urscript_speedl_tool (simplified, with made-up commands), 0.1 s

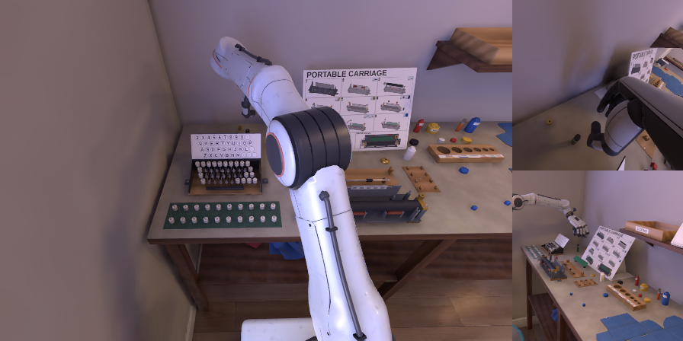R 9 492 785, -10 98 17, 86 0 52, 12, tips 24 42 155, 25 91 156, 9 62 105, -14 57 94, -30 55 84. Base. Camera 628, 0 71 71, 100 0 0

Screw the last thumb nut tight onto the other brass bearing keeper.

speedl(in_tool([0.000, 0.000, 0.000, 0.00, 0.00, 0.00]), a=5)
rq_move(233)
set_thumb([0.000, 0.000, 0.000])
set_index([0.000, 0.000, 0.000])
set_middle([0.000, 0.000, 0.000])
set_ring([0.000, 0.000, 0.000])
set_little([0.000, 0.000, 0.000])
set_base([0.070, 0.174, -0.01])
